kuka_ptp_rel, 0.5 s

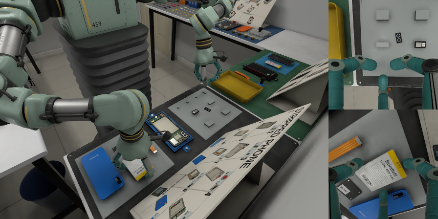R joints 70 31 -80 87 -141 107 -102, 539 -165 26, 0 0 -100, 55 -84 0, 79, tips 0 -48 146, 41 24 146, -41 24 146. L joints 79 57 -92 132 -151 100 -13, 439 254 91, 32 3 -95, 48 -87 14, 26, tips 0 21 133, 18 -11 132, -18 -10 133. Torso joints 416. Base. Camera 793 -271 517, -56 45 -70, 62 78 1

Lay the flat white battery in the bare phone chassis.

R: PTP_REL {A1 -0.12, A2 -0.05, A3 -0.03, A4 -0.04, A5 -0.04, A6 -0.13, A7 0.08}
R: GRIP(68.2)
R: SET_thumb({thumb_x 0.0, thumb_y 7.5, thumb_z 0.1})
R: SET_index({index_x -6.7, index_y -4.2, index_z 0.0})
R: SET_middle({middle_x 6.8, middle_y -4.2, middle_z 0.0})
L: GRIP(26.1)
